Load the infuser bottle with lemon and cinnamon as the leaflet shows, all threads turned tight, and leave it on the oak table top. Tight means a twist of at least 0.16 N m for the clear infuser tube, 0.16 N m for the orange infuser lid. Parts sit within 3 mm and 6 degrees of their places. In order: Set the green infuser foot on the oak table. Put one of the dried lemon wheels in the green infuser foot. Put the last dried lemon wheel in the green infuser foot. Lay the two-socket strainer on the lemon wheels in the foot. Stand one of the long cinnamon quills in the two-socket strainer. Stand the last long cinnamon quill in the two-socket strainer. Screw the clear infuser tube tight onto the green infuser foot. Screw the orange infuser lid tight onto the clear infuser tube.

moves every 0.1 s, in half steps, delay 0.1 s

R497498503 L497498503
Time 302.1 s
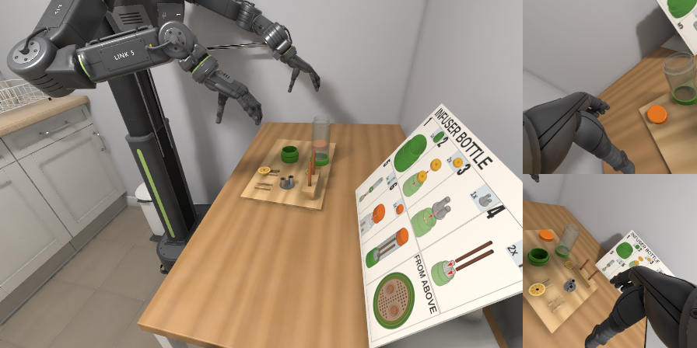C533 R477550391500600500599500486081t513490603i518589604m503590605r489590602l476588586e379512390 L530560482500600500401500514081t513510603i518411604m503411605r489410602l476412586e482502557

B500498500
B500493499
B500486498
B500479497
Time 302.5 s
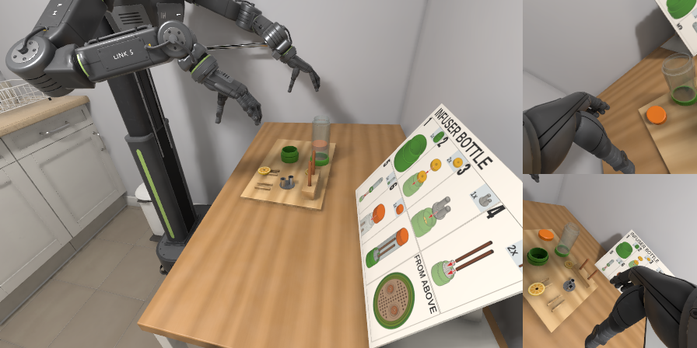C533 R477550390500600500599500486081t513490603i518589604m503590605r489590602l476588586e379512389 L530560481500600500401500514081t513510603i518411604m503411605r489410602l476412586e482502555

B500473497
B501466496
B501460495
B500454494
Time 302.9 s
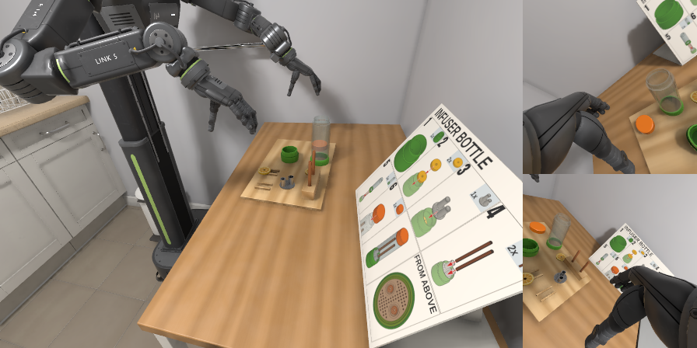C533 R474550377500600500599500485081t513490603i518589604m503590605r489590602l476588586e376512378 L528560467500600500401500515081t513510603i518411604m503411605r489410602l476412586e481502544

B500450494
B500446494
B501442493
B501439492
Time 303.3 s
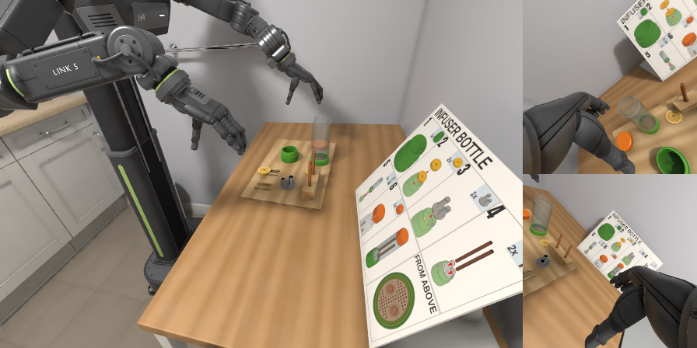C533 R469550354500600500599500483081t513490603i518589604m503590605r489590602l476588586e372512358 L524560443500600500401500517081t513510603i518411604m503411605r489410602l476412586e479501522

B500437492
B500436492
B500436492
L497498503 B501437492
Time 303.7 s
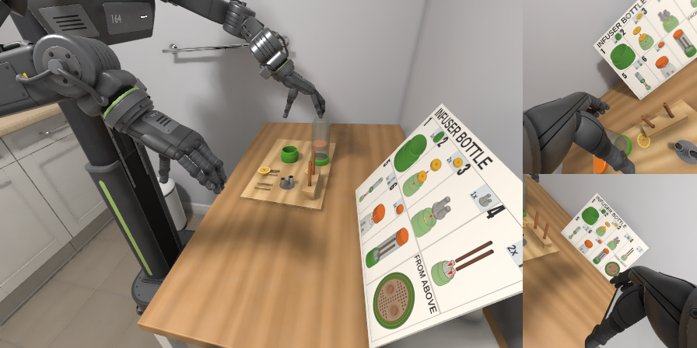C533 R462550326500600500598500481081t513490603i518589604m503590605r489590602l476588586e365512333 L519560413500600500402500519081t513510603i518411604m503411605r489410602l476412586e476502494

B501438493
B501439493
R500498503 B500442493
B500446493
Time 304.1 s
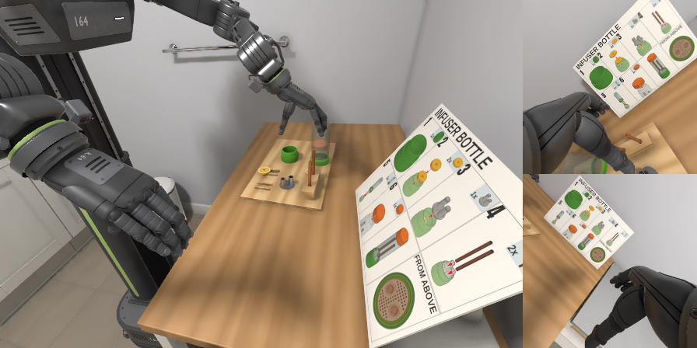C533 R454550299500600500598500479081t513490603i518589604m503590605r489590602l476588586e358512307 L514560385500600500402500521081t513510603i518411604m503411605r489410602l476412586e473502466

B500450494
B500455494
B500461495
B501467496
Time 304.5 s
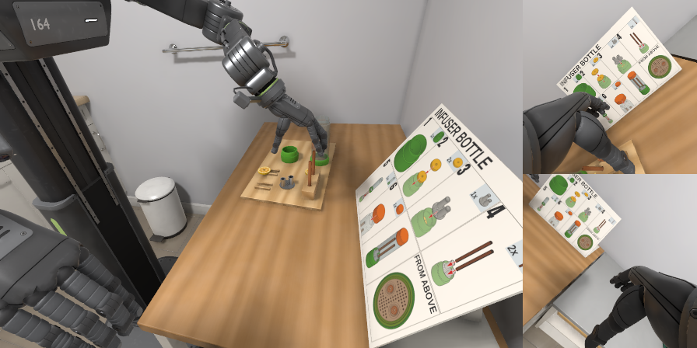C533 R448550277500600501597500477081t513490603i518589604m503590605r489590602l476588586e351512287 L509560363500600500403500523081t513510603i518411604m503411605r489410602l476412586e469501444

B501473497
B500479497
B500486498
hold
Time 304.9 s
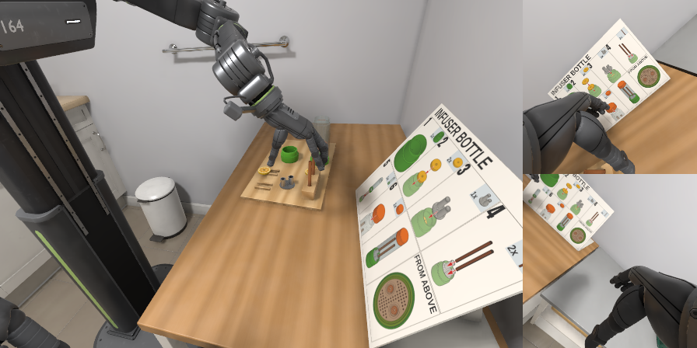C533 R445550266500600501597500476081t513490603i518589604m503590605r489590602l476588586e348512276 L507560351500600500403500524081t513510603i518411604m503411605r489410602l476412586e467502431

hold
hold
hold
hold
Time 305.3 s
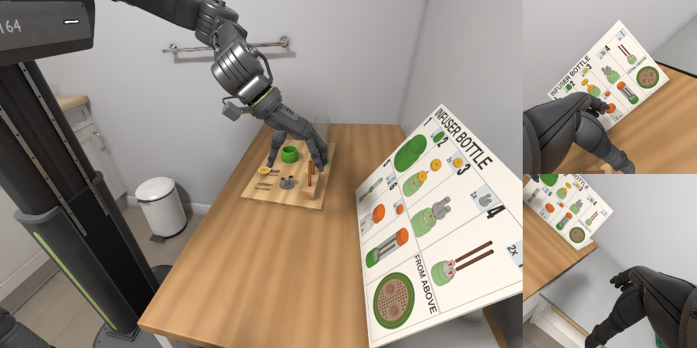C533 R445550266500600500597500476081t513490603i518589604m503590605r489590602l476588586e347512274 L506560351500600500403500524081t513510603i518411604m503411605r489410602l476412586e467501430

hold
R497502500 L497500500
R497508503e503510500 L499508504e500510500
R500520506e503524500 L500522506e500524500
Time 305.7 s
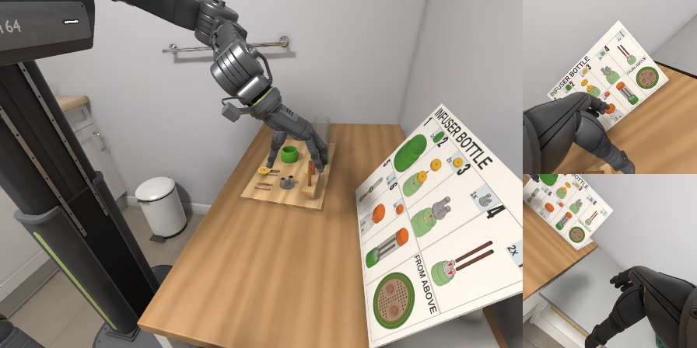C533 R444550265500600501597500476081t513490603i518589604m503590605r489590602l476588586e347512274 L506560350500600500403500524081t513510603i518411604m503411605r489410602l476412586e467502429

R499536504e503540500 L499540504e500540497
R500554503e503552500 L499554501e498552496
R499566501e501558501 L497566500e497560495
R499564501e501560501 L499564501e497560497
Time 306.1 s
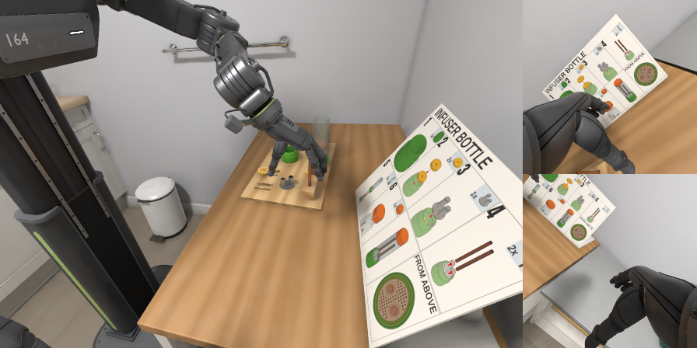C533 R445556266500600500597500476081t513490603i518589604m503590605r489590602l476588586e347517274 L506567351500600500403500524081t513510603i518411604m503411605r489410602l476412586e466506429

R497560503e501558501 L497560503e499560499
R497554503e500558500 L499556504e499558499
R497554503e501556499 L497554503e499558499
R497554503e501556499 L497554503e500556497
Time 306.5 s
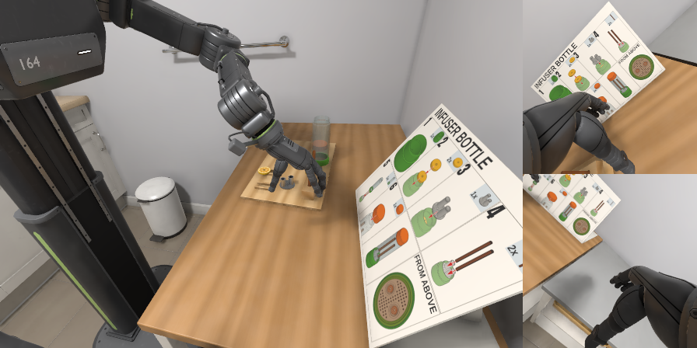C533 R445566266500600500597500476081t513490603i518589604m503590605r489590602l476588586e347526275 L506577351500600500403500524081t513510603i518411604m503411605r489410602l476412586e466516429

R499554501e501556499 L499554501e500556497
R499554501e503556500 L499554501e501554499
R499554501e503556500 L499554501e501556499
R499552504e501556499 L497552503e501556499
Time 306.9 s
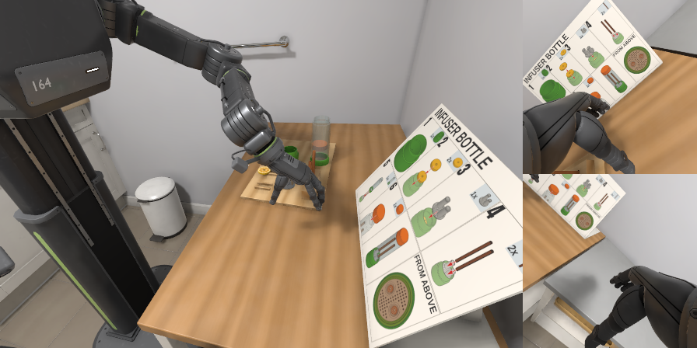C533 R444575266500600500597500476081t513490603i518589604m503590605r489590602l476588586e347535275 L506585351500600500403500524081t513510603i518411604m503411605r489410602l476412586e466525429

R499554504e501558499 L497554503e500558500
R497550503e503556497 L499552504e501556499
R499542501e501554496 L500544503e503552500
R499528501e501538496 L500528503
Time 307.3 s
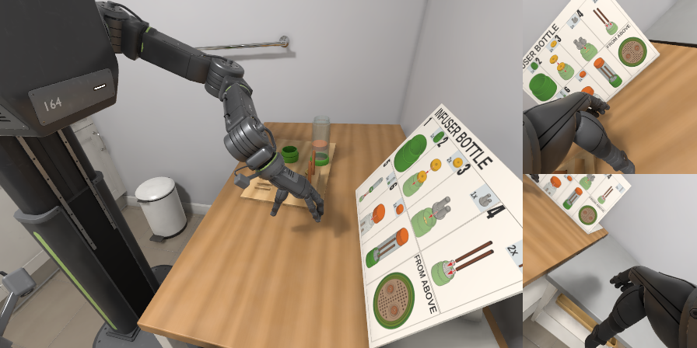C533 R444584266500600500597500476081t513490603i518589604m503590605r489590602l476588586e347544275 L506594351500600500403500524081t513510603i518411604m503411605r489410602l476412586e466534429

hold
hold
hold
hold
hold
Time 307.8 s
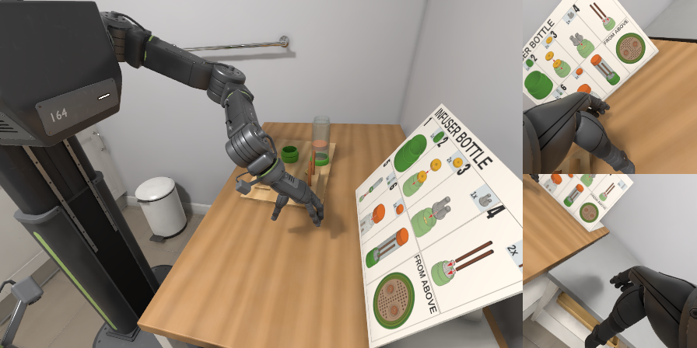C533 R444586266500600500597500476081t513490603i518589604m503590605r489590602l476588586e347549274 L506597351500600500403500524081t513510603i518411604m503411605r489410602l476412586e467538430

Lr500502500
Li501500500m501500500r500521501l501508504
Li502500500r501546487l503534504
Lm502500500r502550465l506552486
Lr502533455l505543464
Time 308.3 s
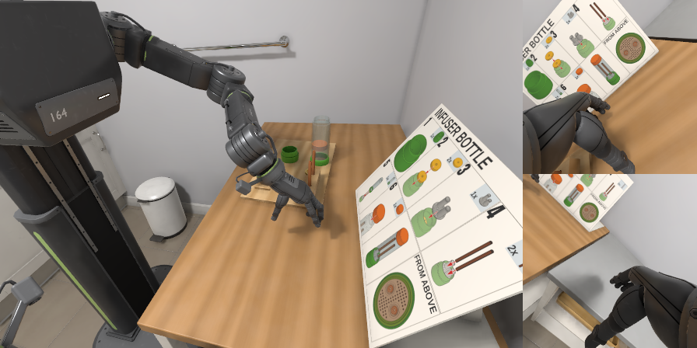C533 R445586266500600500597500476081t513490603i518589604m503590605r489590602l476588586e347549274 L506597351500600500403500524081t513510603i519411604m504411605r490446597l478435592e467538430

Ll503521463
Ll501503480
Lr500500496
Ll501500498
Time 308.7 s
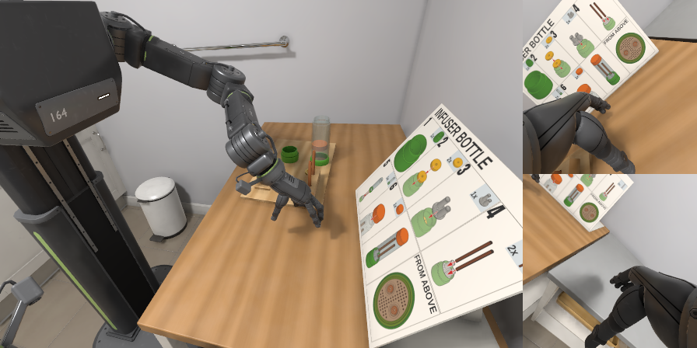C533 R445587266500600500597500476081t513490603i518589604m503590605r489590602l476588586e347549274 L506597351500600500403500524081t513511603i520411604m505411605r492467556l483468553e467538430

Rr500498500 Ll500500498
Ri501500500m501500500r500479500l501492504
Ri502500500r501454487l503466504
Rm502500500r502450465l506448486 Ll500500499
Rr502468455l505457464
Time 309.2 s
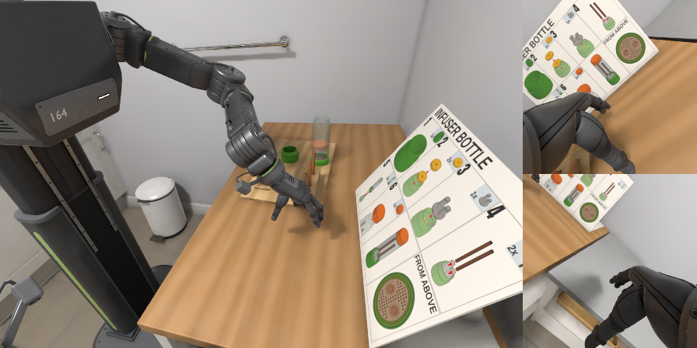C533 R445587266500600500597500476081t513490603i519589604m504590605r490554596l478565592e347549274 L506597351500600500403500524081t513511603i520411604m505411605r492467556l482468552e467538430

Rr501490469l503479463
Rr501499487l501497480
Rr500500496 Ll500499499
R500498506t500503501i500498501m500497500l500501496 L496498507t500497501i500506501m500503500
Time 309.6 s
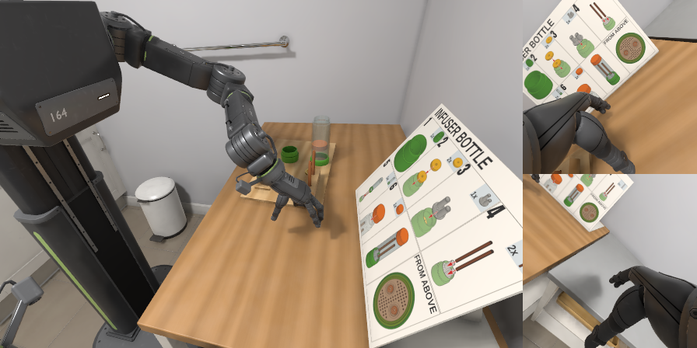C533 R445587266500600500597500476081t513489603i520589604m505590605r492534557l482532554e347549274 L506597351500600500403500524081t513511603i520411604m505411605r492467556l482468551e467538430

R511498521503498500500t500505501i500495501r500500498 L490494526t500495501i500507501m500505500
R525498541504496498500t500502501i500498501r500500499 L483490555m500505500
R545500567510492498500t500505501i500497501m500497500 L474482589t500495500m500505500
R560500589514488496500t500499500i500501500m500499500 L467478618t500495501i500502500m500502500r500500499e494486618
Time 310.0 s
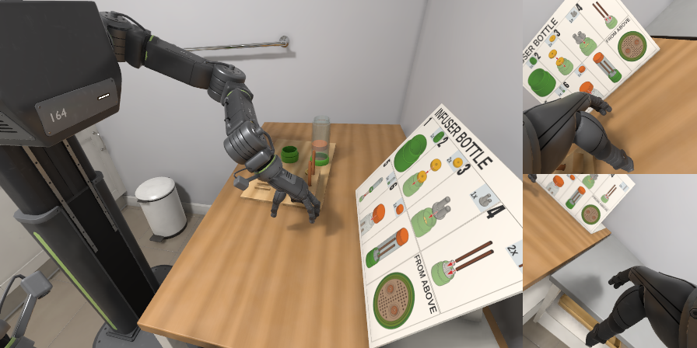C533 R447587269500600502597500477081t513493604i520586605m505587605r492534555l482533550e349549274 L505596355500600500403500524076t513506604i520418605m505415605r492467556l482467550e467538433

R572502605520484496500 L464474637t500490502i500505501m500504501r500500498l500500498e486478635
R577502612524480494500m500501500 L464474645t500499500i501500500m500501500r500499500l501500500e477470643
R578502613529476494500 L467472651501502501500t500502499i500498500l500500501e467464645
R577504612534472495500 L474472652r500500501l500500501e457460641
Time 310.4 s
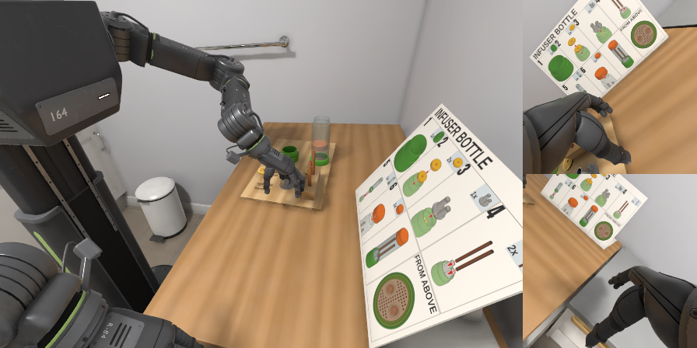C533 R458587285501599512599501486081t513492604i520586605m505586605r492534555l482533550e359554275 L500592375501600500403501524067t513500605i520420606m505419606r492466555l482467549e465536453

R575504608538470496500 L486470654e447450640
R572502602540470498500 L497470653501502501500e438446632
R569502597540470498500 L513470654e433438623
R567502593540468501500 L525470652500502500500
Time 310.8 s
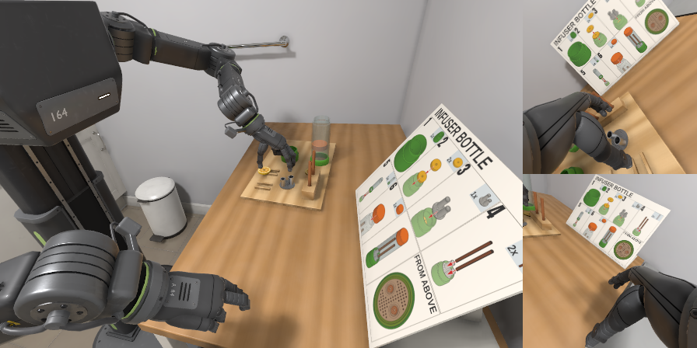C533 R470588302498595531600501502081t513492604i520586605m505586605r492534555l482533550e372560279 L498588399500600500403500525072t513503604i520418606m505418605r492466556l482467550e457529475

R567504593538468502500 L539470648500502500500
R570504595540468503500 L548470645
R575504602539470505500e607506548 L556472641500502500500
R579504606537472506500e613496550 L559478638
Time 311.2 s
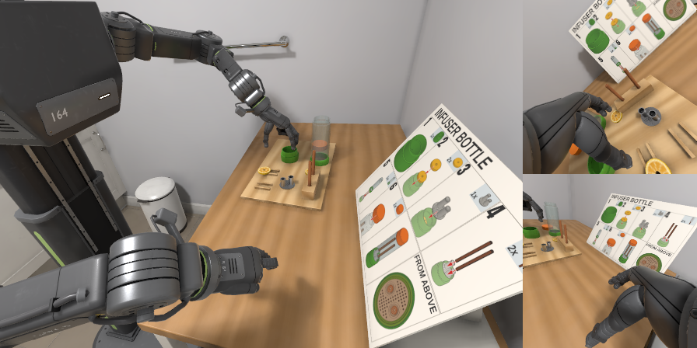C533 R480589317490586549598501519081t513492604i520586605m505586605r492534555l482533550e387563284 L504583422500600500403500526072t513503604i520418606m505418605r492466556l482467550e446519491

R581504610532474507500e617492559 L555500622
R581508613529476507500e614488570 L544522598
R578520608524480506500 L528538565
R571538598520484505500 L513544536
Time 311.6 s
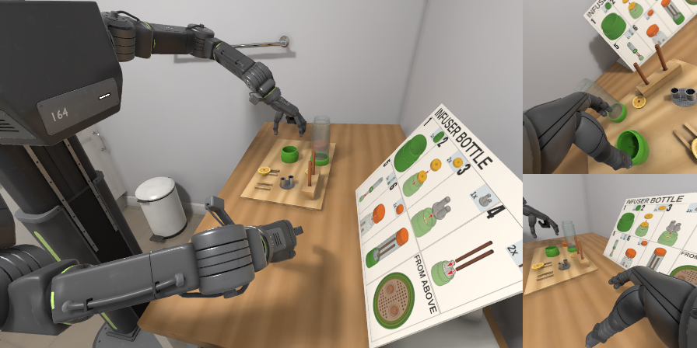C533 R493590335478576561594501534081t513492604i520586605m505586605r492534555l482533550e405563293 L512584441500600500404500527072t513503604i520418606m505418605r492466556l482467550e439514497

R549560574514488505500 L504532514
R530574548e555482549
R511572523504498501500e537488531
R503558508
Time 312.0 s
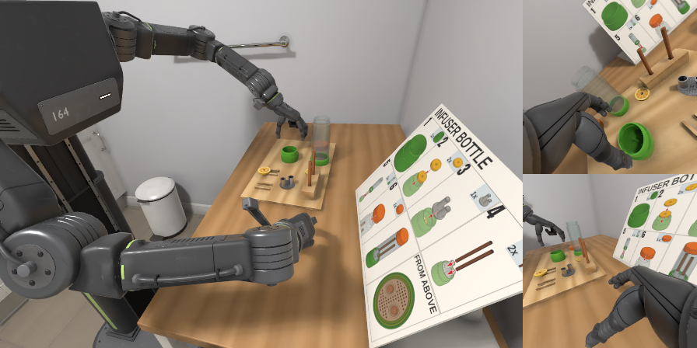C533 R501598347471570565592501540081t513492604i520586605m505586605r492534555l482533550e418560305 L514589444500600500404500527072t513503604i520418606m505418605r492466556l482467550e439516497

R500538500
hold
hold
hold
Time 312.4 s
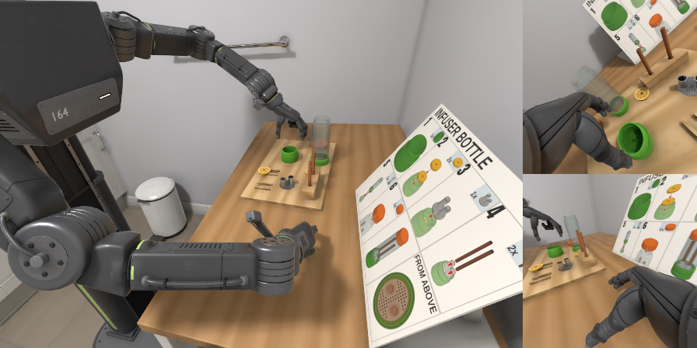C533 R501605347471569566592500540081t513492604i520586605m505586605r492534555l482533550e420559307 L513589444500600500404500526072t513503604i520418606m505418605r492466556l482467550e439516497

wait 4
R496496499 L497498497
R494496497 L496496496
hold
hold
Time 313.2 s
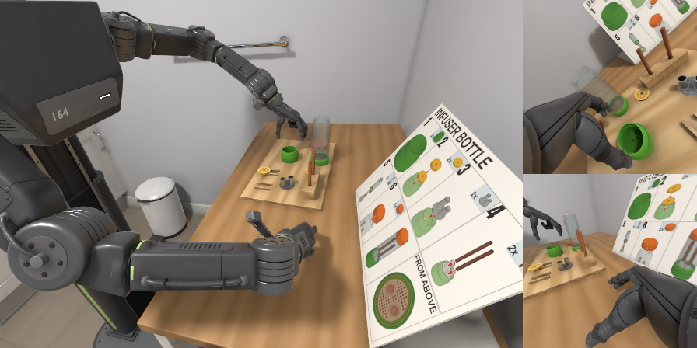C533 R501605347471570566592500540081t513492604i520586605m505586605r492534555l482533550e420559307 L513589444500600500404500526072t513503604i520418606m505418605r492466556l482467550e439516497

hold
L497502500
L497516500
L499536499
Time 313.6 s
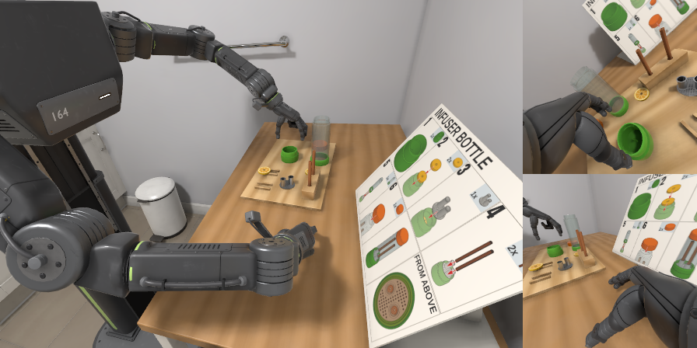C533 R501605347471570566592500540081t513492604i520586605m505586605r492534555l482533550e420560307 L513589444500600500404500526072t513503604i520418606m505418605r492466556l482467550e439516497

L497554497
L497562497
L497560497
L497550497
